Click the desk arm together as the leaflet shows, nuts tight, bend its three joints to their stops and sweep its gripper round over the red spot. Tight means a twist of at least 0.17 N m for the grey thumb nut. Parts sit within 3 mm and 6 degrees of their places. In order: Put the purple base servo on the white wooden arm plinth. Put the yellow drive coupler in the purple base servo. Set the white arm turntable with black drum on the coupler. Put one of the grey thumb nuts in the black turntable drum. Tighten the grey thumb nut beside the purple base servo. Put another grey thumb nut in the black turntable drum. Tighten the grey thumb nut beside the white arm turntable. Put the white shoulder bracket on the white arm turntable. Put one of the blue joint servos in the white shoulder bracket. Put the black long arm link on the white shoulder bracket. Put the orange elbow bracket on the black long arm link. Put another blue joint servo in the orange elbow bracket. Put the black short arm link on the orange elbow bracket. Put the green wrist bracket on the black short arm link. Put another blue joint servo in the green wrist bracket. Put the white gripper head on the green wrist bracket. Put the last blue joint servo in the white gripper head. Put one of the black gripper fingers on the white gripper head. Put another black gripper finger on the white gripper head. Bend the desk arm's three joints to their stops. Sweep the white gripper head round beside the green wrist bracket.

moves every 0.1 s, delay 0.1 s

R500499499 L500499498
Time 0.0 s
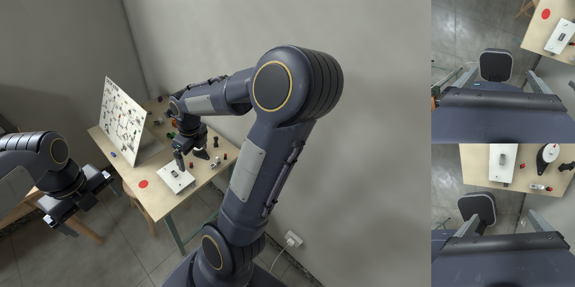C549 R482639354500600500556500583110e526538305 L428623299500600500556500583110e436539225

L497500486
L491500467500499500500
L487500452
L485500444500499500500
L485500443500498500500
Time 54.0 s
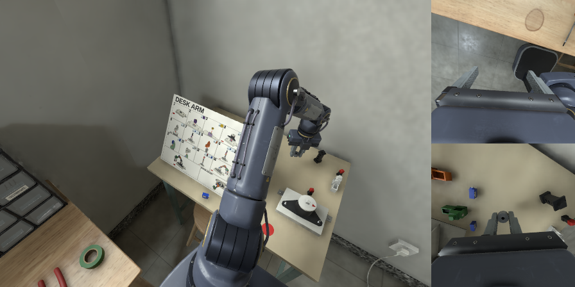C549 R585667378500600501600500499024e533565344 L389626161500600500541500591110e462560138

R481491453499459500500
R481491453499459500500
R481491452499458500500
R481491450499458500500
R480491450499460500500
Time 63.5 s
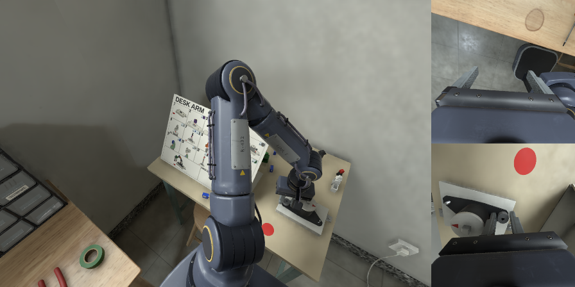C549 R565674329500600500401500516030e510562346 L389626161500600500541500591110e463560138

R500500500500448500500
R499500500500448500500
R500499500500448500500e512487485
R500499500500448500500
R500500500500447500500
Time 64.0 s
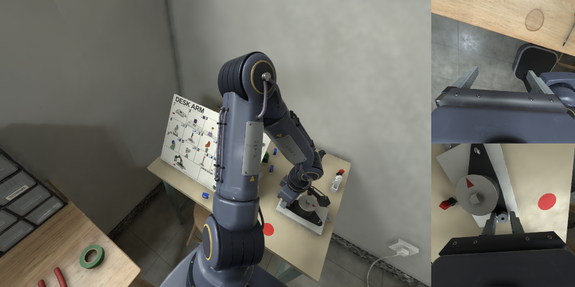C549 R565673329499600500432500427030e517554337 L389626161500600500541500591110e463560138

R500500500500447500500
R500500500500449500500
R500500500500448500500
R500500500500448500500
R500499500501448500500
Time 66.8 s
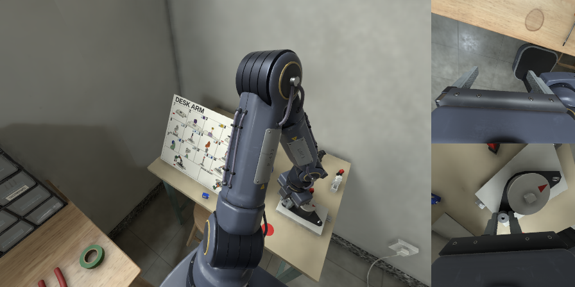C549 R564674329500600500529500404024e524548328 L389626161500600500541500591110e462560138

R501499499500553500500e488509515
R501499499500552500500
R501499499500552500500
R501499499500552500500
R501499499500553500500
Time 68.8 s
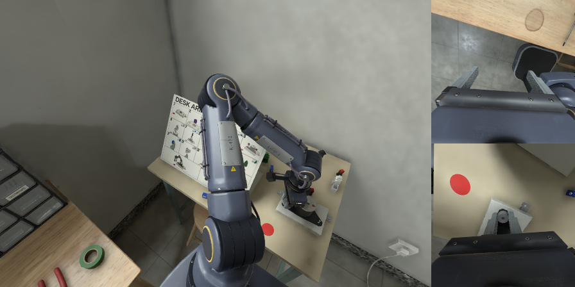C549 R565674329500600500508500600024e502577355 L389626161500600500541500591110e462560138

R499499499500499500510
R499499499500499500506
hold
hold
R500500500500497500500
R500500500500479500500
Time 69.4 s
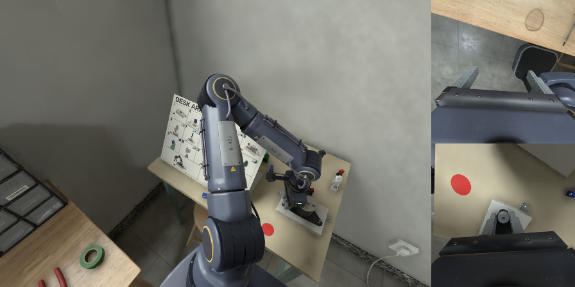C549 R565674329500600500508500600030e502576355 L389626161500600500541500591110e463560138

R500500500500458500500
R500499500500449500500e507485491
R501499499500447500500
R500500500500447500500
R500500500500447500500
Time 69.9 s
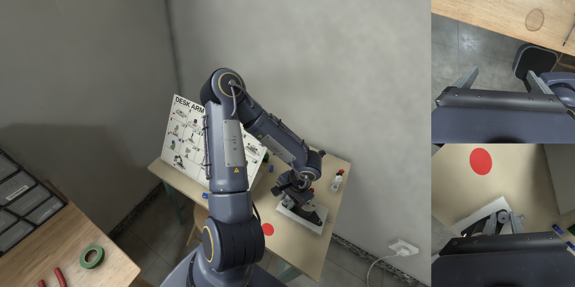C549 R565674329500600500442500581030e505570352 L389626161500600500541500591110e463560138

R500499500500448500500e508485488
R500499500500447500500
R500500500500447499500
R500500500500447499500
R500499499500448500500
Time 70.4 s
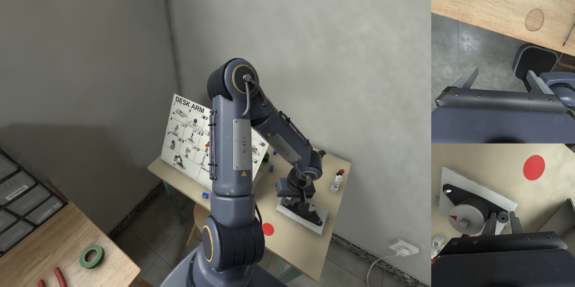C549 R565673329500600500400500496030e511561344 L389625161500600500541500591110e463560138

R500499500500447500500e513486485
R500500500500448500500
R500500500500448500500
R500499500500447500500
R500499500500448500500
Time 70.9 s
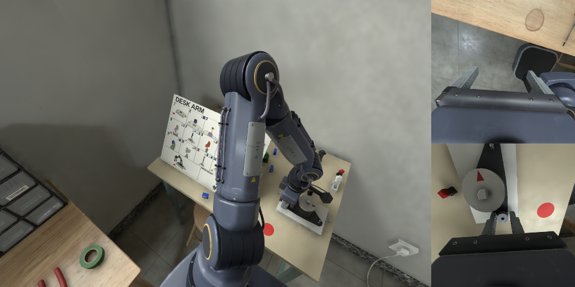C549 R565674329500600500448500414030e518553336 L389626161500600500541500591110e463560138

R500500500500448500500
R500500500500449500500
R500500500500448500500
R500500500500448499500
R500499500500447499500
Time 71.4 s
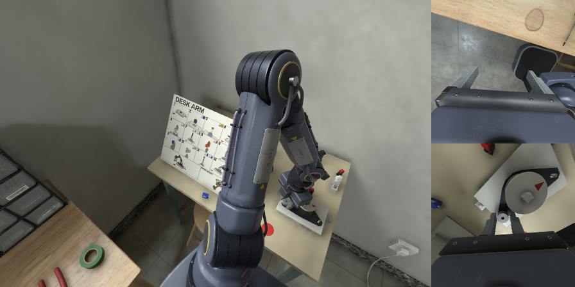C549 R565674329499600500542501409030e524548328 L389626161500600500541500591110e462560138

R500499500500449500500
R500500500500448500500
R500500500500452500500
R500500500500469500500
R500500500500489500500
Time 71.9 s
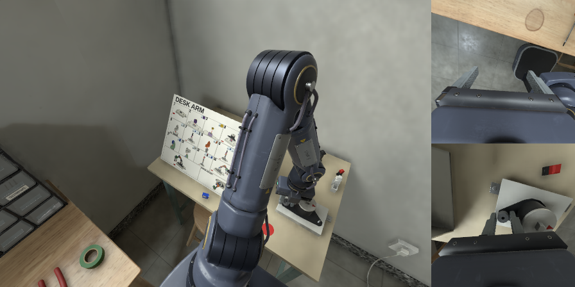C549 R565674329499600501598501482030e528546323 L389626161500600500541500591110e462560138

hold
R500500500500500500471
hold
hold
R500499500
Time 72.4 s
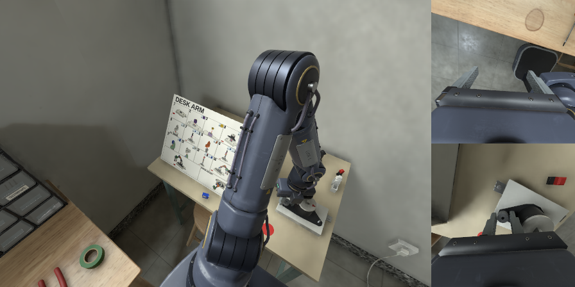C549 R565674329499600501600501493024e529546323 L389626161500600500541500591110e463560138

hold
hold
R500499500500522500500
R500499500499544500500e492503508
R500499500499553500500
R500499500500553500500
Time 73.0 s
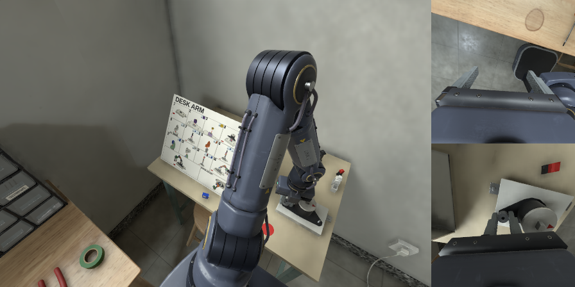C549 R564674329499600500592501462024e527547324 L389625161500600500541500591110e462560138

R500499500500552500500
R500499499500553500500
R500499499500552500500
R500499499500552500500e488508515
R500499499500553500500
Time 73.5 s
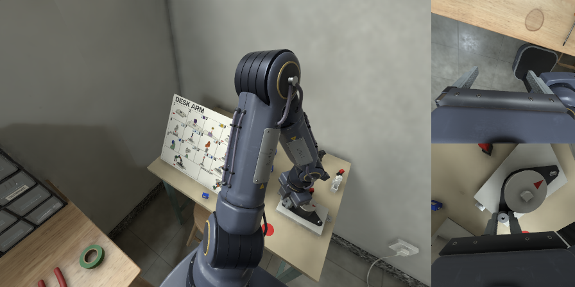C549 R564674329500600500520500402024e523549329 L389625161500600500541500591110e462560138

R500499499500553500500
R500499499500553501500
R500499499500553501500
R500499499500553500500
R500499499500552500500
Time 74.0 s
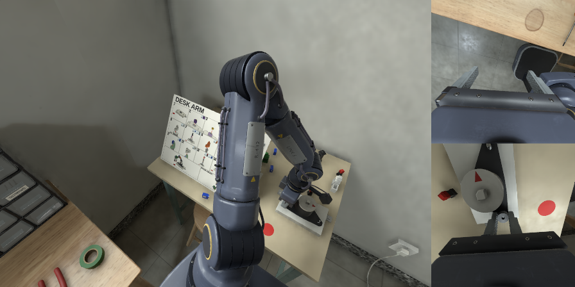C549 R564674329500600501429500430024e516555338 L389626161500600500541500591110e462560138

R500499499500552501500e486518518
R500499498500553501500
R500499498499552501500
R500499498499552501500
R500499498500553501500
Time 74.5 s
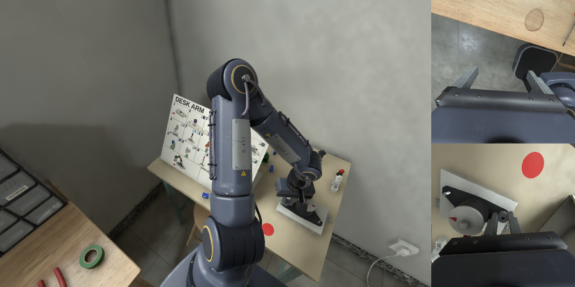C549 R565674329500600501402500519024e509563346 L389625161500600500541500591110e463560137

R500499499500552500500
R500499499500552501500e490519513
R499499499500552501500
R499499499500552500500
R499499499500549501500
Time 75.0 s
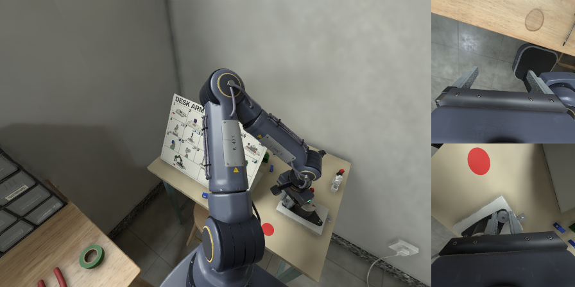C549 R565673329500600500462500592024e504572353 L389625161500600500541500591110e463560138

R499499499500532501500
hold
hold
hold
R499499499500500500510
R499499499499500500506
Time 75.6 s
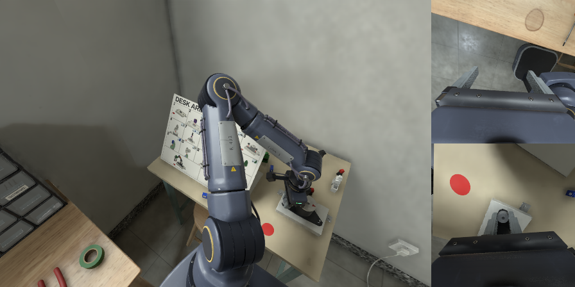C549 R565673329500600501508499600024e502576355 L389625161500600500541500591110e462560138

hold
hold
hold
hold
R501500500500488500500e502499500
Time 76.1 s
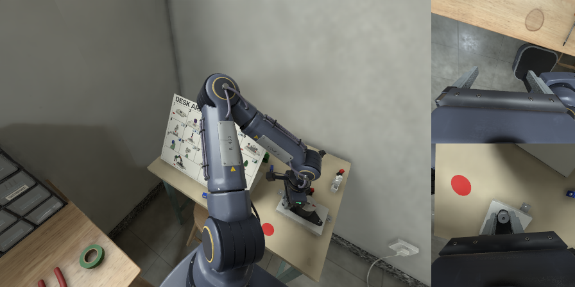C549 R565673329500600500508500600030e502576355 L389625161500600500541500591110e463560138

R501500500500466500500
R500500500500451500500
R500499500500446500500e508484490
R500499500500446500500
R500499500500446500500
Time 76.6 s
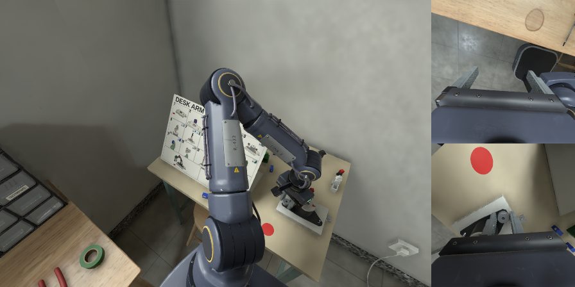C549 R565674329500600500440500580030e505571352 L389626161500600500541500591110e463560138

R500500500500446500500
R500500499500446500500e510484487
R500499499500445500500
R500499500500446500500
R500500500500446500500
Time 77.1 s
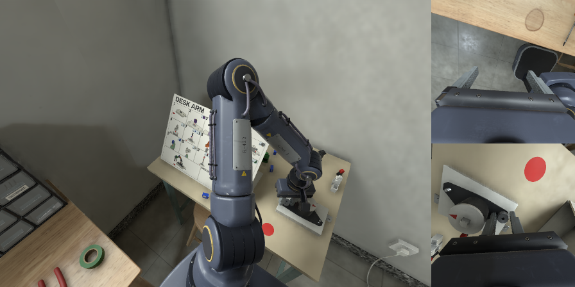C549 R565673329500600500400500491030e510562345 L389625161500600500541500591110e463560138

R500500500500447500500e513485485
R500499500500446500500
R501499500500446500500
R500500500500446500500
R500500499500447500500
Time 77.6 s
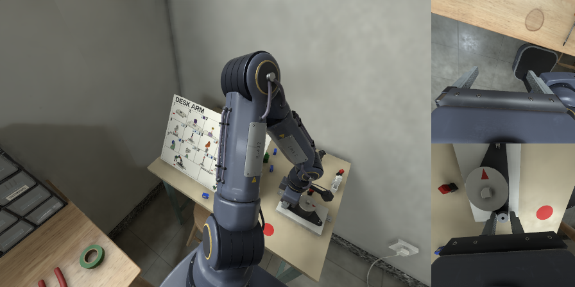C549 R565674329500600500454500411030e517553336 L389626161500600500541500591110e462560138

R500500499500446500500
R500499500500447500500e509493488
R500499500500446500500
R500500500500446500500
R500500500500446500500
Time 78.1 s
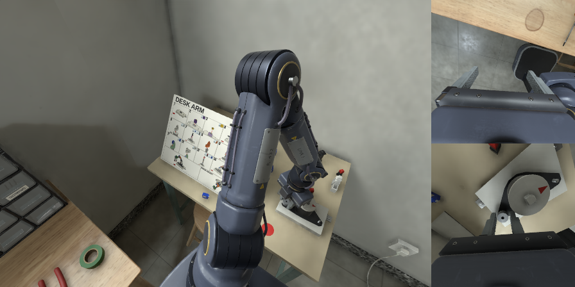C549 R565674329500600500550500413030e524549328 L389626161500600500541500591110e463560138

R500500500501445500500
R500500500500445500500
R500500500500446499500
R500500500500447499500
R500499500500446500500
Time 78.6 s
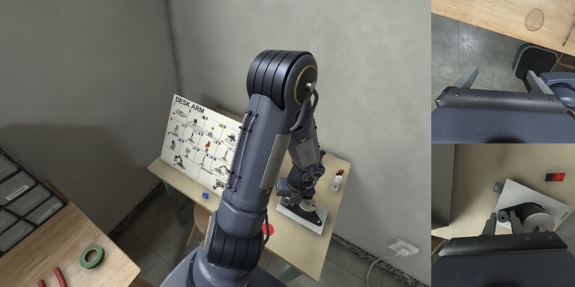C549 R565674329500600500600500497030e528546323 L389626161500600500541500591110e462560138

R500499500500459500500
R500500500500480500500
hold
hold
R500500500500500500471
hold
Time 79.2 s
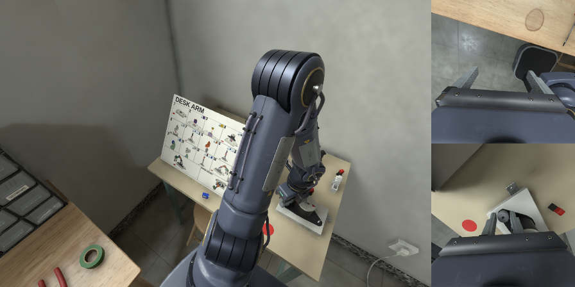C549 R565674329500600500590500544030e530546321 L389626161500600500541500591110e462560138

hold
hold
hold
hold
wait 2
R499499500500524500500
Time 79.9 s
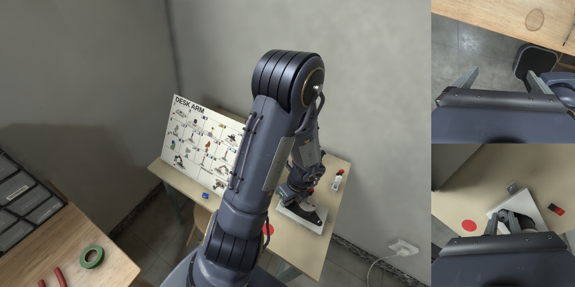C549 R565674329500600500590500544024e530546321 L389626161500600500541500591110e462560138

R499499500500547500500
R500499500500556500500
R500499500500555500500e492504509
R500499500500555500500
R500499500500556500500
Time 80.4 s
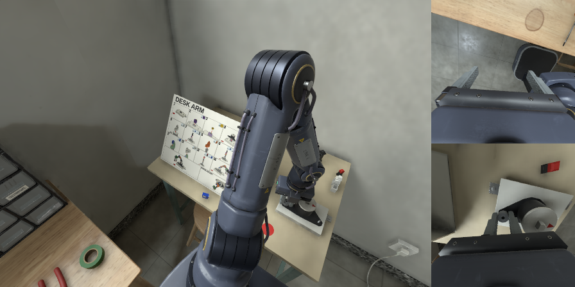C549 R565674329500600500592500460024e527546324 L389625161500600500541500591110e462560138

R500499500500555501500
R500499500500555501500
R500499500500556500500
R501499499500555500500e488508514
R501499499500556500500
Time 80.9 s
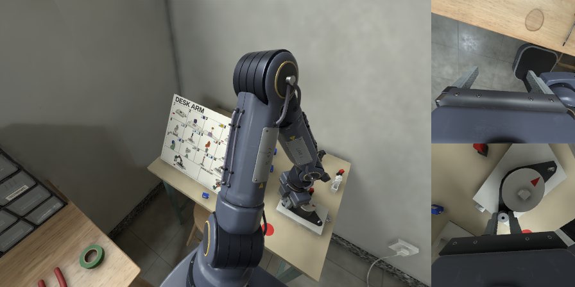C549 R564674329500600500512500401024e523549329 L389625161500600500541500591110e462560138

R501499499500555500500
R501499499500555500500
R501499499500555500500
R501499499500555500500e485516520
R500499498500555500500
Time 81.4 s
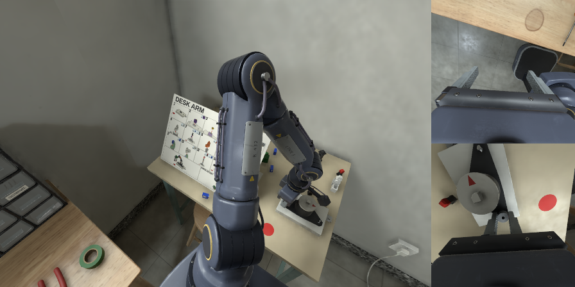C549 R565674329500600500420500440024e516555338 L389625161500600500541500591110e463560138

R500499498500555500500
R500499498500557501500
R500499498500556501500
R500499498500557501500e487521517
R500499498499557501500
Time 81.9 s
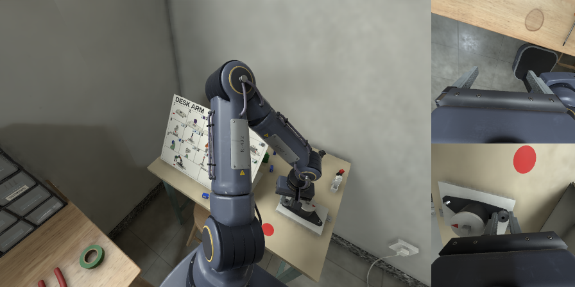C549 R565674329500600501407500537024e509564347 L389626161500600500541500591110e462560138

R500499499499553501500
R500500499500533500500
R500500499500512500500
hold
hold
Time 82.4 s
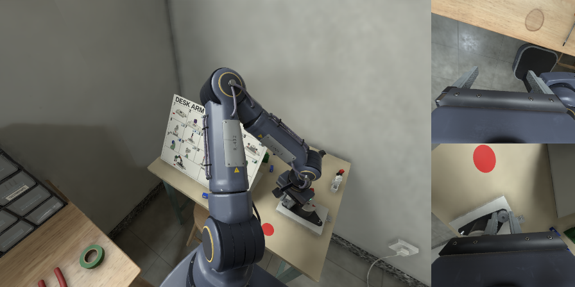C549 R565674329500600500444500583024e505571352 L389626161500600500541500591110e463560138

hold
hold
R500500499500501500510
R500500499500501500506
hold
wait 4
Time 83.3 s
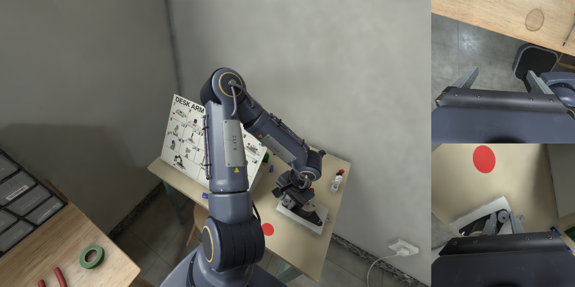C549 R565674329500600500445500584030e505571352 L389626161500600500541500591110e463560138

hold
R501480505500495500500
R503460511500489500517e481482485
R505451519499478501500e480481482
R507452526499467501500e486481482
R508454529499461501500
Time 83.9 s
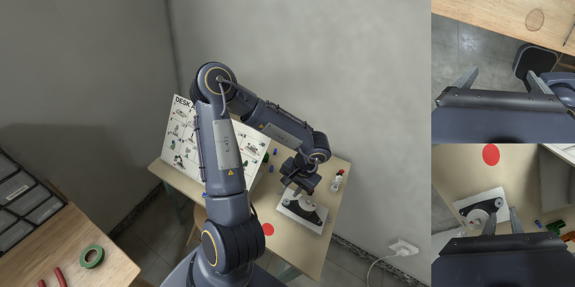C549 R566657335499600500427500568030e499565347 L389626161500600500541500591110e463560138

R508457528499459501500
R507461526498459501500
R507464525498459501500
R507467524499460500500
R507467523499459500500
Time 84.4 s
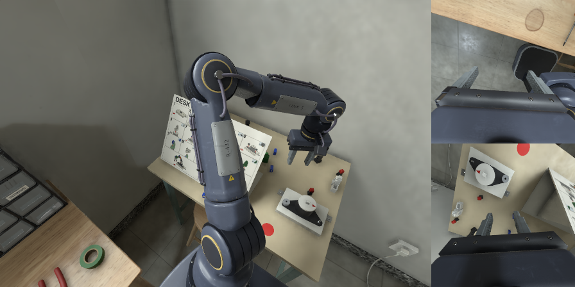C549 R571636349500600496400500499047e498555337 L389626161500600500541500591110e463560138

R507469522499460500500
R507471523499460500500
R506476525499461499500
R506481527499461499500
R506492529499460499500
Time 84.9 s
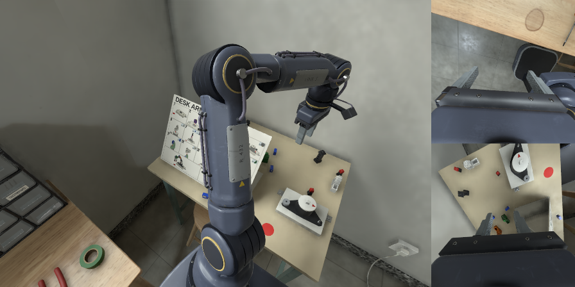C549 R574621362504600495428499431047e504547329 L389626161500600500541500591110e463560138

R504503530499460499500e513503505
R500513529500460499500e508506508
R495519526501460499500
R490520523501460498500
R485519522501460498500
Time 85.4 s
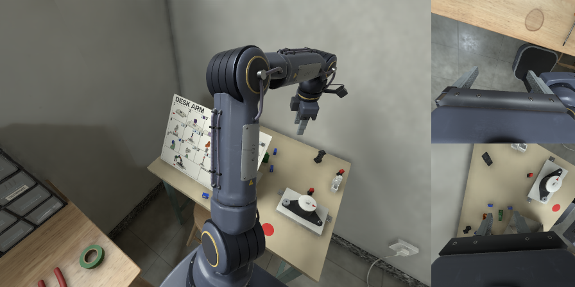C549 R574625378508600499495499400047e511548330 L389625161500600500541500591110e462560138

R481517521501461499500
R478516520501460499500
R477514519501460498500
R474513518501459499500
R474513517501460499500
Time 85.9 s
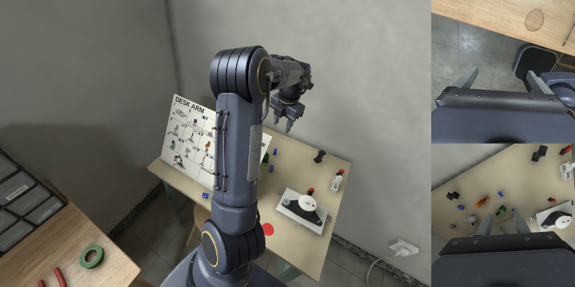C549 R563635389509599507565499424047e512547329 L389625161500600500541500591110e463560138

R474513518502461499500
R473513518502461500500
R473513518502460500500
R472514518502459500500
R471514518502460500500
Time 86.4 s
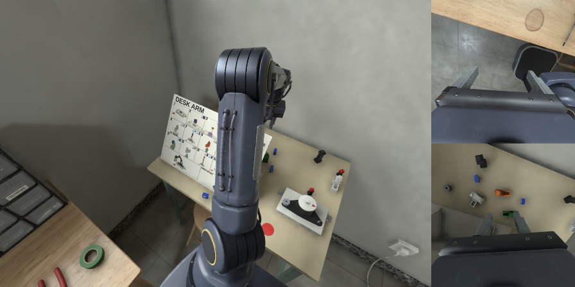C549 R548642399501599514599500488047e514548329 L389626161500600500541500591110e463560138

R471514518502460500500
R471514518502460501500e498511515
R469515519501459501500
R467516519501459501500
R467516519502461501500
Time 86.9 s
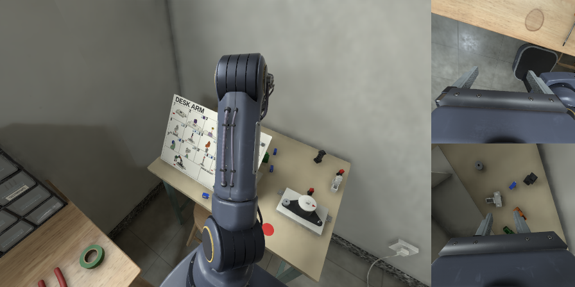C549 R532650409490599512580501560047e513554337 L389626161500600500541500591110e463560138

R465517520502460502500
R464518521501460502500
R462520522501460501500
R460522523501462501500
R462524522501466502500
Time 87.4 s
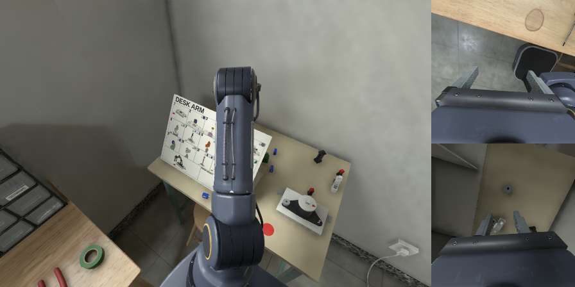C549 R512661421481598503517501599047e512566349 L389626161500600500541500591110e463560137

R472526515501476502500
R483524507501487501500
R491515503500494500500
hold
hold
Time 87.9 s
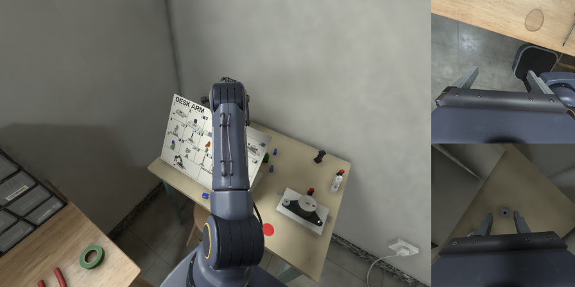C549 R501672427479598496485501599047e509581358 L389626161500600500541500591110e463560137

hold
R500499499
R500501499
R501508501501501500500
R501515503
R500517502
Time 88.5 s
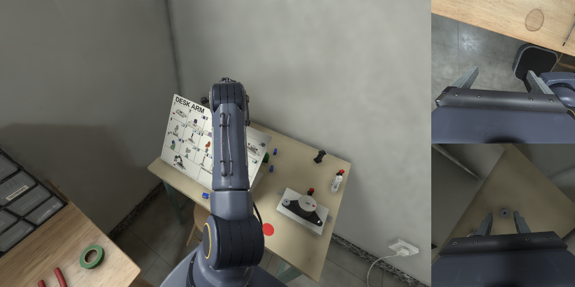C549 R501673427479598497486500599047e509582358 L389626161500600500541500591110e463560138

R498515500
R498508499
hold
hold
R501499500501500500460
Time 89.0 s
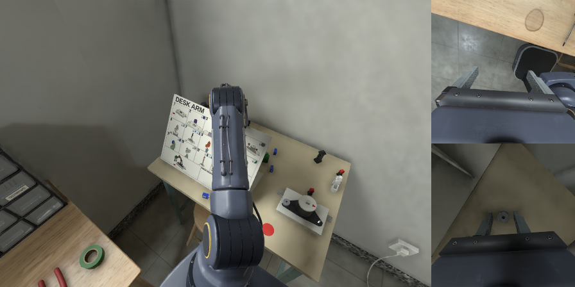C549 R501679427479598497486500599047e509586360 L389626161500600500541500591110e463560137

R501499500501500500460
R500499499500500501460
hold
R501500499500500500460
hold
